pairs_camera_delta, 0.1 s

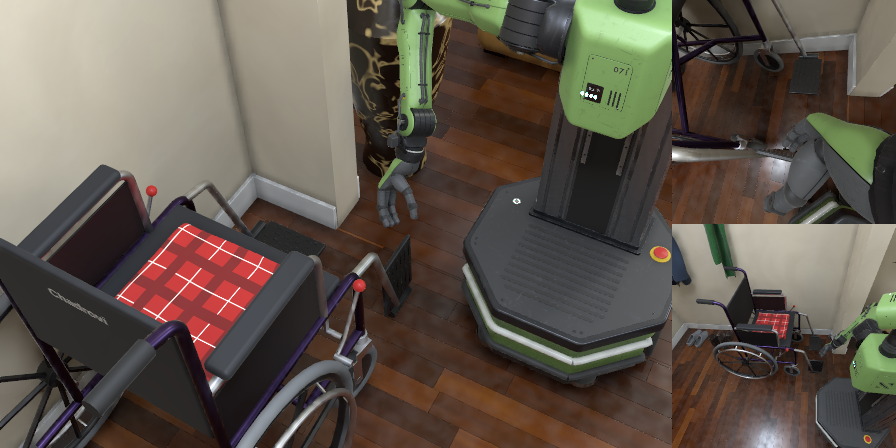R 146 -15 1909, 21 97 -7, -59 18 78, 74, tips 15 2 124, 21 91 125, 5 91 125, -13 91 122. Camera 1887, -6 -63 -77

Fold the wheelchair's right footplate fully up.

position x=-1 y=-14 z=-16 rotation rx=-0.6 ry=-0.4 rz=+0.6 thumb thumb_x=+0 thumb_y=-1 thumb_z=+0 index index_x=+0 index_y=+0 index_z=+0 middle middle_x=+0 middle_y=+0 middle_z=+0 ring ring_x=+0 ring_y=-1 ring_z=+0
